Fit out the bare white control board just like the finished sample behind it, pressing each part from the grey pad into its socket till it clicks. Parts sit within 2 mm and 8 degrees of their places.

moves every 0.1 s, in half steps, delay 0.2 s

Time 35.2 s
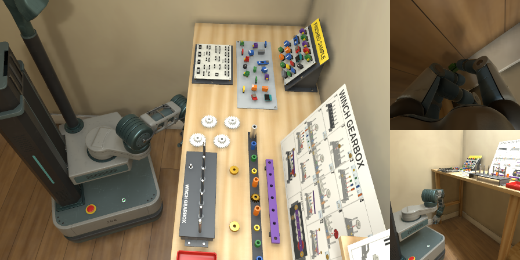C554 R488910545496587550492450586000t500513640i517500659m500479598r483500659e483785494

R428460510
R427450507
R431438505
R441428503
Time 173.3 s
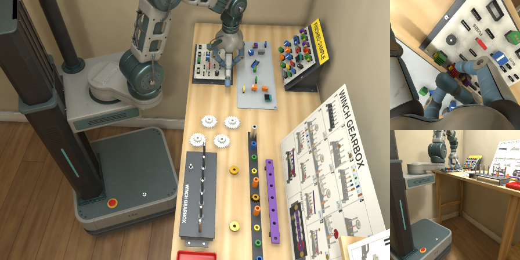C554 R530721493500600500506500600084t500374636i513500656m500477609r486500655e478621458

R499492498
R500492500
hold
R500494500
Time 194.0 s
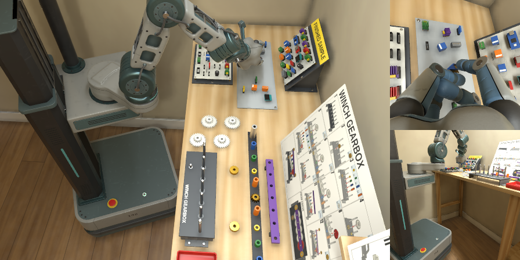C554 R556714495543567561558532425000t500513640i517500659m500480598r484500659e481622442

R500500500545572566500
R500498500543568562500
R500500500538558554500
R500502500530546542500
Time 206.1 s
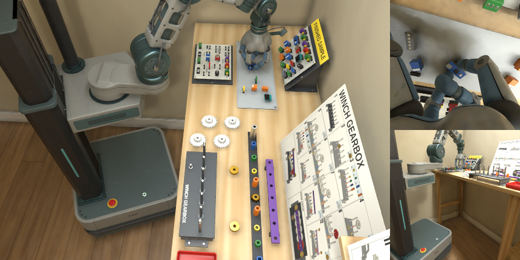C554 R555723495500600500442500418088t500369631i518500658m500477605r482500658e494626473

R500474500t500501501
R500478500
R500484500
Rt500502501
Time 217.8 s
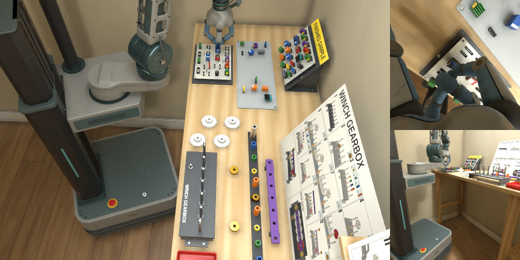C554 R523716519500600500494500400084t500374636i507500651m500477610r493500651e475618476

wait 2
R500502500
R500504500
R498506501
R499508503
R499510503
R500512500
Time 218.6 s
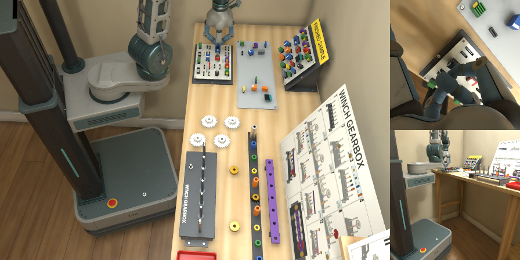C554 R523717519500600500494500400084t500374636i507500651m500477610r493500651e475618477

R500514500
R500512500
R500514500i487500491r513500491
R500520500r513500491
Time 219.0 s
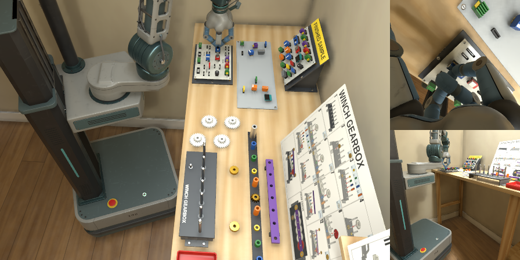C554 R522719520500600500494500400084t500374636i507500650m500477610r493500650e476619477

R500524500i487500491r513500491
Ri487500491
Ri487500491r513500491
R500504500
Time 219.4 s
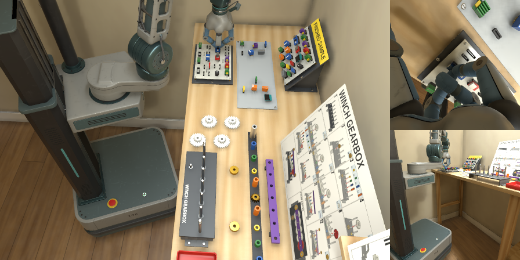C554 R523721520501600500494500400084t500374636i507500650m500477610r493500650e476619478

R500494500r512500492
R500486500
R500482500
R500488500
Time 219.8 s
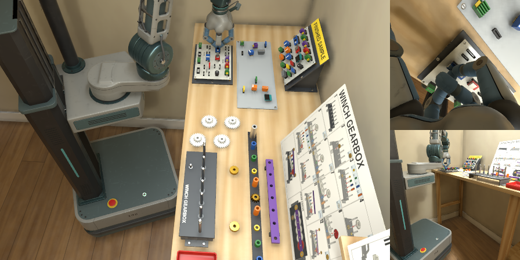C554 R523719520500600500494500400084t500374636i506500650m500477610r493500650e476619477

hold
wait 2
Ri515500507r487500507
hold
Ri514500507r487500507
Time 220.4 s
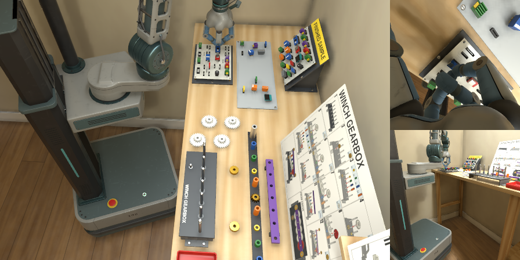C554 R523718520500600500494500400084t500374636i506500650m500477610r493500650e475618477

Ri508500504r492500504
hold
hold
hold
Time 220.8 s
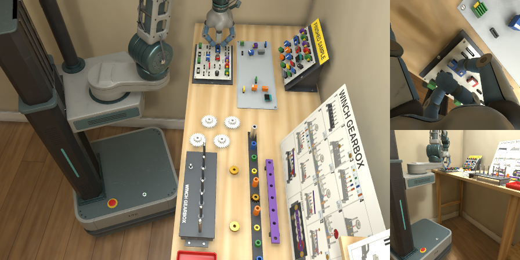C554 R523718520500600500494500400084t500374636i521500657m500477610r479500657e475618477

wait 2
R500490500
R500480500
R502474499500498500500
R506474500500494500500
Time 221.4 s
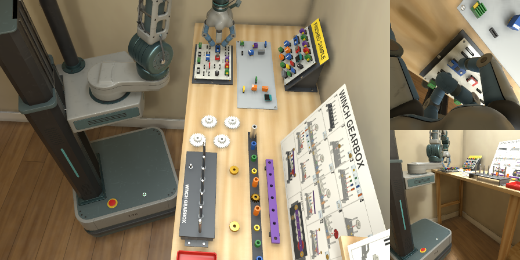C554 R523716519500600500494500400084t500374636i522500657m500477610r478500658e474618476

R521484498500478500500
R537494495500460500500
R558500493498440501500
R573500493500422500500
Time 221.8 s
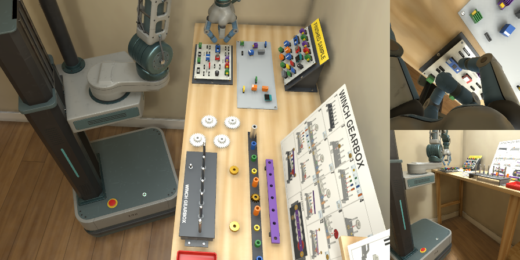C554 R527712519500600500511500401084t500374636i522500657m500477610r478500658e476619476

R586500492500410500500
R591500490500404500500
R591502490499402498500e563538506
R589502489501404497500
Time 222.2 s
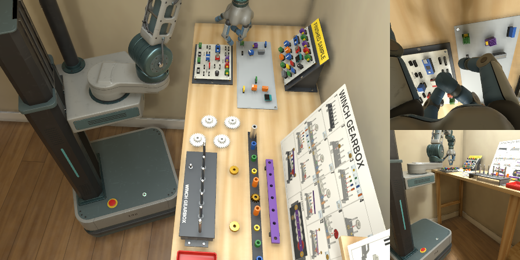C554 R545712517499600500569501427084t500374636i522500657m500477610r478500658e488624480

R579504491502414499500
R569506495499426498500
R550510496499444498500
R531512496501464497500
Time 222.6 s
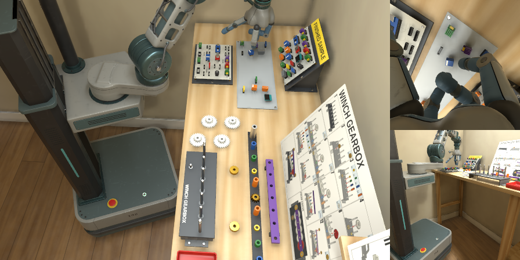C554 R562713516499600500599501484084t500374636i522500657m500477610r478500658e501633481

R514508498501484497500
hold
R500500500500500500500
R500500500
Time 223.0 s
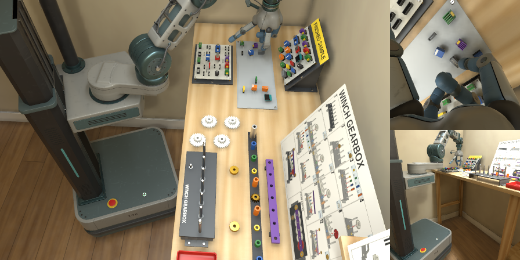C554 R566714515500600500600500500084t500374636i522500657m500477610r478500658e504635482

hold
Ri496500500r504500500
hold
hold
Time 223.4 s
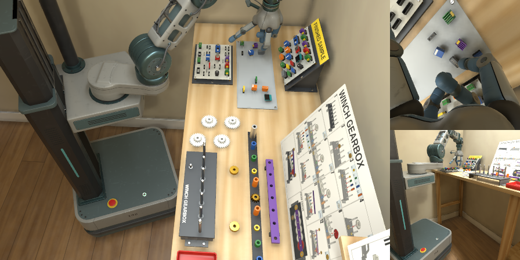C554 R566714515500600500600500500084t500374636i521500658m500477610r479500658e504635482

hold
hold
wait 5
R500510500
R500522500500502500500
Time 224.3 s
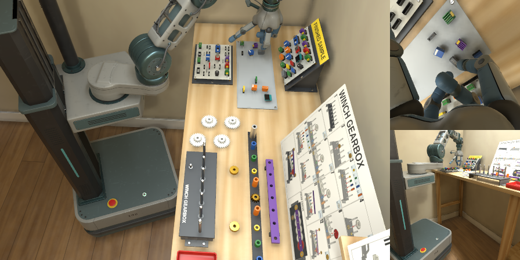C554 R566714515500600500600500500084t500374636i518500657m500477610r482500658e504635482

R500530500
R501532502
R501526502
R498518501
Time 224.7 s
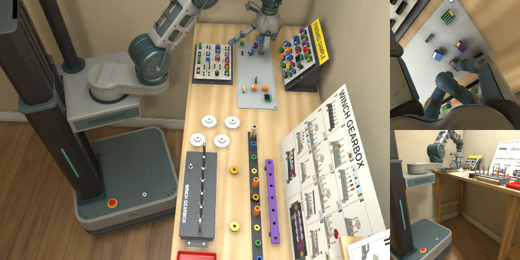C554 R566720515500600500600500499084t500374636i518500657m500477610r482500658e505637482

hold
R500502500
hold
hold
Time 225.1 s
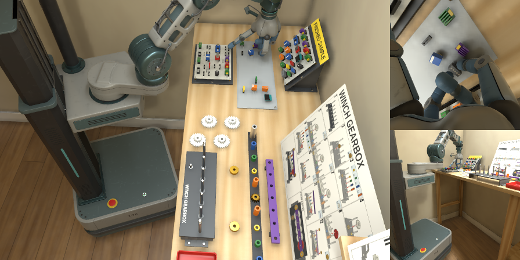C554 R566723515500600500600500499084t500374636i518500657m500477610r482500658e505637483

Ri492500499r509500498
Ri485500492r515500492
Ri485500492r515500492
Ri485500492r515500492
Ri485500492r515500492
hold
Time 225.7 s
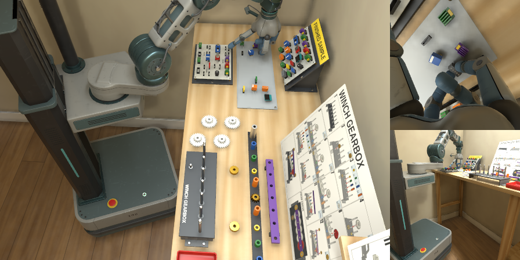C554 R566723515500600500600500499084t500374636i513500656m500477610r487500656e505637483

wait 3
R500488500
R500476500
R499464498
R497456497500498500500
R484460492500488500500
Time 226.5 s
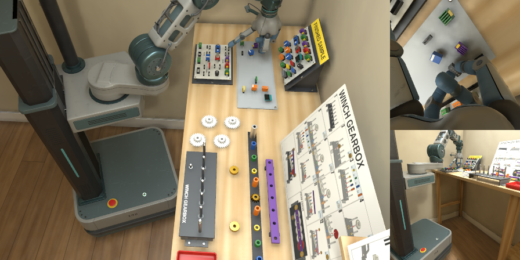C554 R566719515500600500600500499084t500374636i513500656m500477610r487500656e504636482

R466470486500478500500
R455484480500470500500
R447494477500464500500
R444500476498462501500
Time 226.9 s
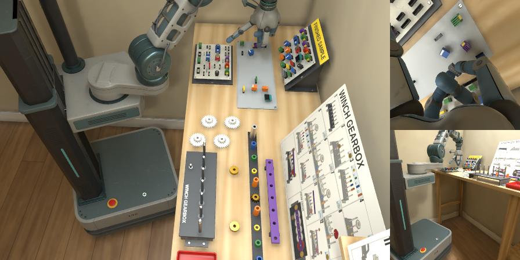C554 R561712513500600501599499511084t500374636i513500656m500477610r487500656e498630478

R444500476498462501500
R442500476499462503500
R442500476501462502500
R444498476501462502500
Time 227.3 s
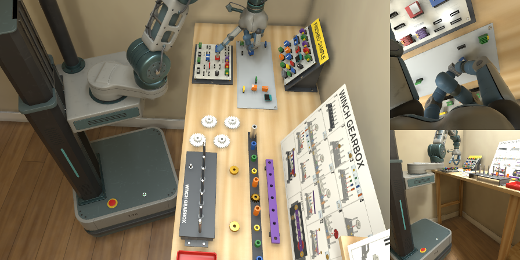C554 R549712508501600500592499539084t500374636i513500656m500477610r487500656e489625471

R444498476499464503500
R444500476498464501500
R442500476500462500500
R444500476501462502500
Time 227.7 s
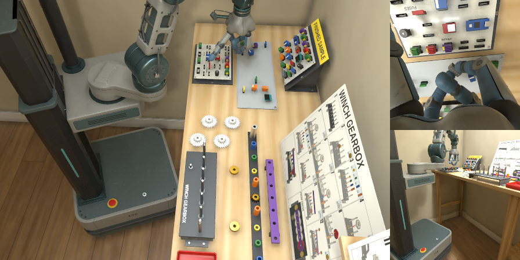C554 R537711503500600500578500563084t500374636i513500656m500477610r487500656e479620464

R444500476499462503500
R444500476498462501500
R444498476498462501500
R444498476501462502500
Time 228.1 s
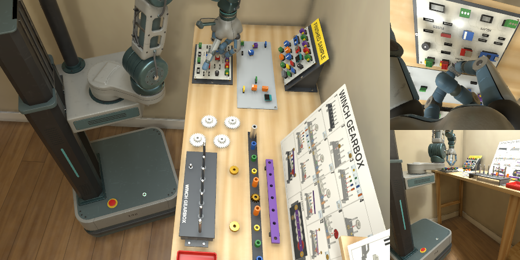C554 R525712497501600500556500583084t500374636i513500656m500477610r487500656e470618456

R444500476501464502500
R442500476498464501500
R445500477498462501500
R452502479499466503500
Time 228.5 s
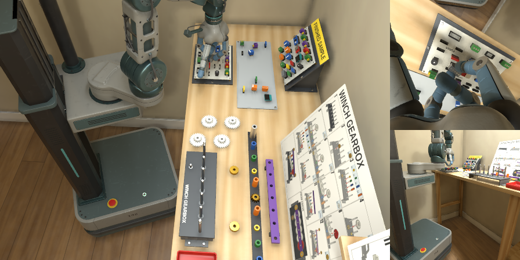C554 R512711492501600500530499595084t500374636i513500656m500477610r487500656e461617448

R460504482501474502500
R476514490501486502500
R492522497
R500522500
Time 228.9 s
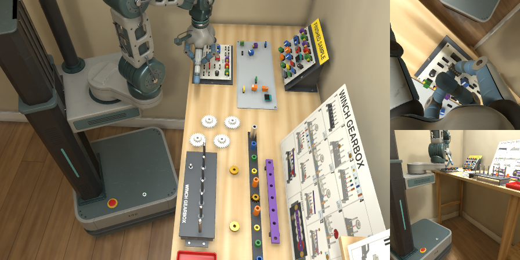C554 R503712488501600501508499600084t500374636i513500656m500477610r487500656e455617442

R500518500
R500510500500500500500
hold
hold
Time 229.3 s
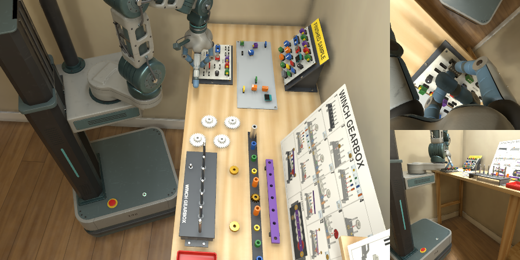C554 R502717488500600500507500600084t500374636i513500656m500477610r487500656e457616444

R499500498500498500500
R501500497
R502500499500498500500
R500500500
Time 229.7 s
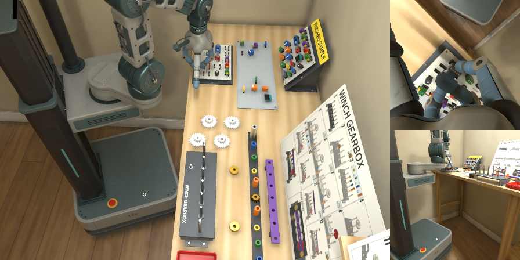C554 R502717487500600500506500600084t500374636i513500656m500477610r487500656e457616444

hold
hold
R500504500
R500508500
R500512500
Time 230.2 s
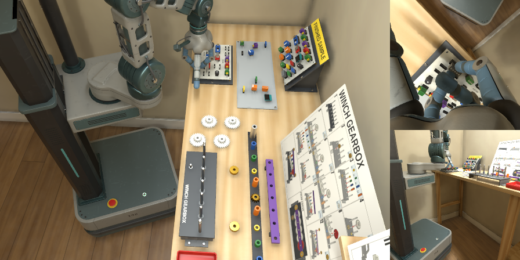C554 R502717488500600500506500600084t500374636i513500656m500477610r487500656e457616444

R500514500
R500514500
R500514500
R500516500
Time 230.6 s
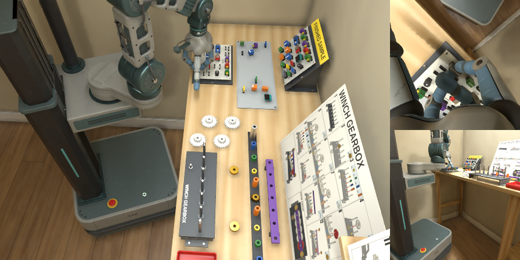C554 R502719488500600500506500600084t500374636i513500656m500477610r487500656e458616445

R500516500
hold
hold
R499506498
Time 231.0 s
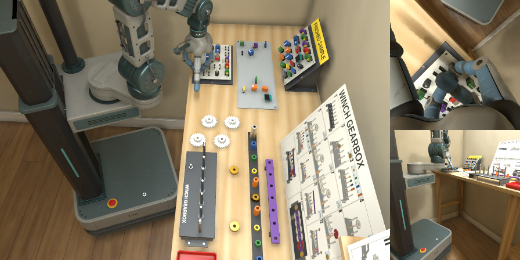C554 R502720488500600501506499600084t500374636i513500656m500477610r488500656e458616445

R499498498
R499498498
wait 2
Ri507500500r493500500
hold
R500500500
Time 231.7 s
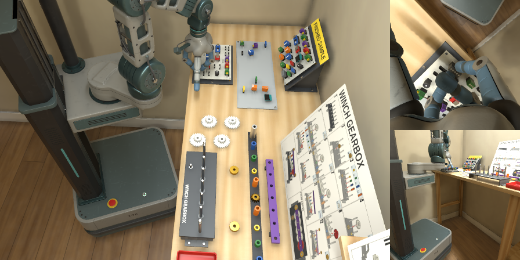C554 R502720488500600500506500600084t500374636i513500656m500477610r487500656e458616445

Ri506500500r493500499
Ri502500501r496500501
Ri500500501r496500502
Rr499500502
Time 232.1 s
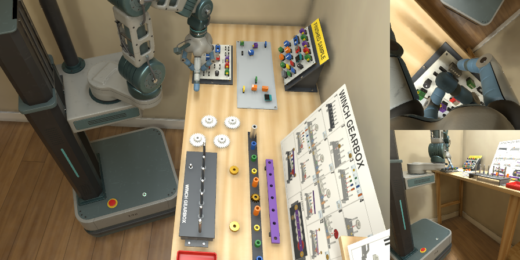C554 R502720487500600500506500600084t500374636i521500656m500477610r480500655e458616445

R500500500r500500502
Rr501500502
hold
hold
Rr500500499
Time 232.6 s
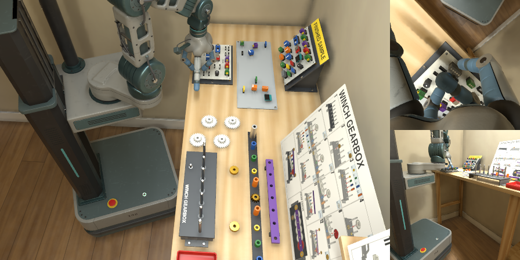C554 R502720487500600500506500600084t500374636i520500657m500477610r479500658e458616445

R500498500r500500498
R500490500r497500498
R500480500
R500470500r499500500
R504466498500502500500r501500501
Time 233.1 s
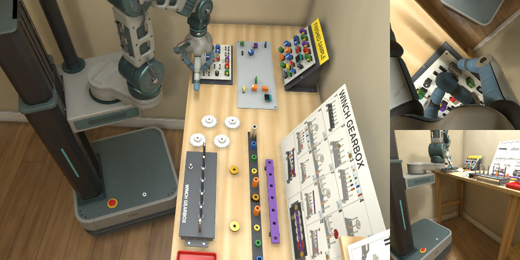C554 R502718487500600500506500600084t500374636i520500657m500477610r479500656e457616444

R520474496500516500500r502500501
R538488493500532500500
R564496488498554501500e536502520
R586498484498572501500
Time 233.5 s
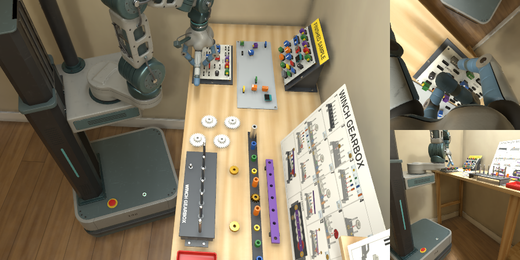C554 R505712487500600501514499599084t500374636i520500657m500477610r479500657e457616444

R604502478500588500500
R614502478501596497500
R617500475499598498500
R617500475499598498500
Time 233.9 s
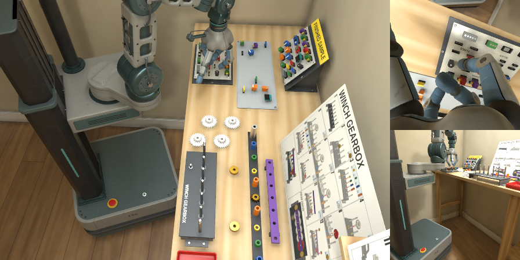C554 R525712483499600500566501575084t500374636i520500657m500477610r480500657e470618451

R608502479499588498500
R592500481501576497500
R566502486501556497500
R543506493499536498500
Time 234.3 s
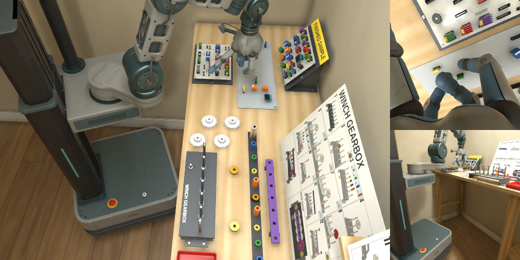C554 R549712478499600500599501516084t500374636i520500657m500477610r480500657e487623456

R521504498498518496500
hold
R500500500
hold
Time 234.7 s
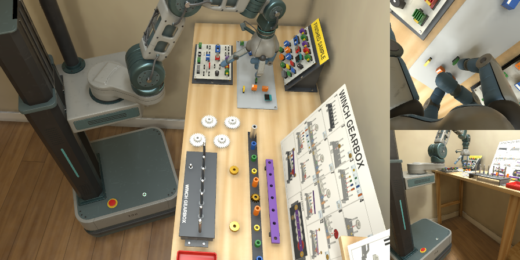C554 R557713476500600500600500492084t500374636i520500657m500477610r480500657e491625457

hold
R498508501
R501520502500498500500
R501530502
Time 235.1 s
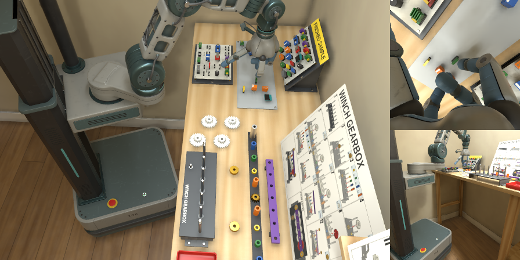C554 R557713476500600500600500492084t500374636i520500657m500477610r480500657e491625458

R501532502
R500526500
R500518500
R500510500
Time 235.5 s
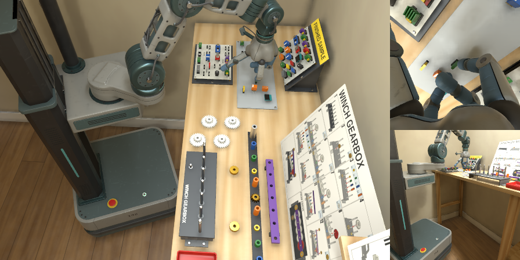C554 R557719477500600500600500493084t500374636i520500657m500477610r480500657e493626458

hold
hold
hold
Ri487500495r511500496
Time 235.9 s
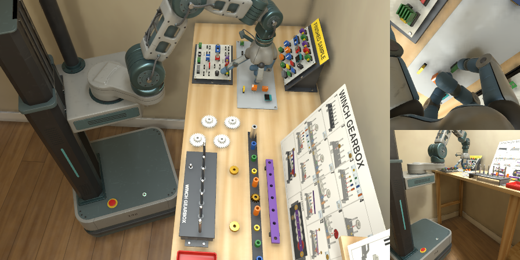C554 R557721477500600500600500493084t500374636i520500657m500477610r480500657e493627458

Ri485500493r515500493
Ri485500492r515500492
Ri486500492r514500492
Ri486500491r514500491
hold
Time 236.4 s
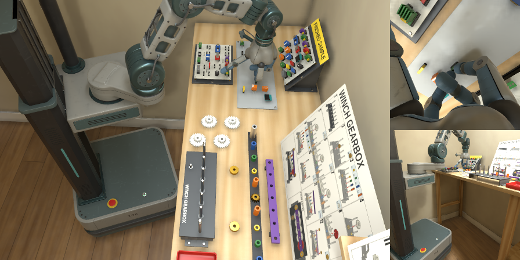C554 R557721476500600500600500493084t500374636i510500653m500477610r489500653e493627458

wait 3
R500498500
R500494500
R500490500
R500488500
R500484500
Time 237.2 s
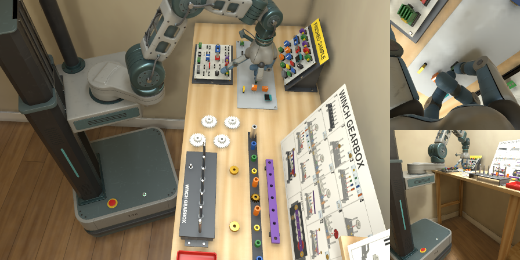C554 R557720476500600500600500493084t500374636i510500653m500477610r489500653e493626458

R500478500
R498472501
R494468500
R479470502
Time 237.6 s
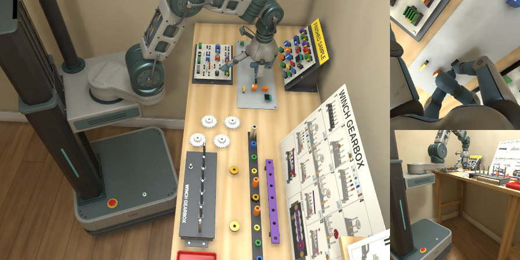C554 R557716477500600500600500493084t500374636i510500653m500477610r489500653e491625458

R461474505
R438482508
R422490511
R410496512
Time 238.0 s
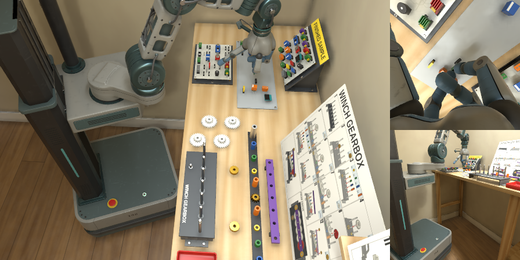C554 R551710477501600500600499493084t500374636i510500653m500477610r489500653e483621456

R401498513e429482471
R400498514
R400500514
R407502515
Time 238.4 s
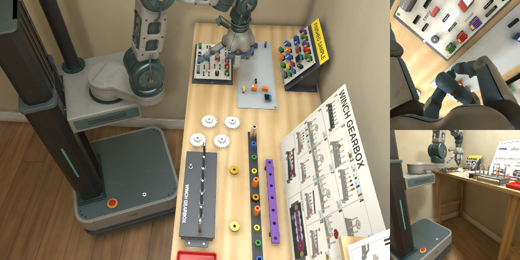C554 R531709480501600500600499493084t500374636i510500653m500477610r489500653e467617451

R417502513
R437504509
R457508507
R478516505
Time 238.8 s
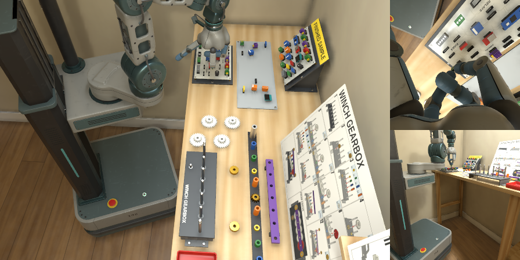C554 R512710483501600500600499493084t500374636i510500653m500477610r489500653e456617445

R492520501
R498520501
R500516500501500502500
R500510500
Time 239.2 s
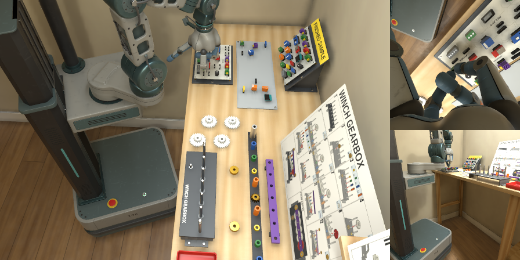C554 R508713483501600500600499493084t500374636i510500653m500477610r489500653e456617445

hold
hold
hold
R503500501
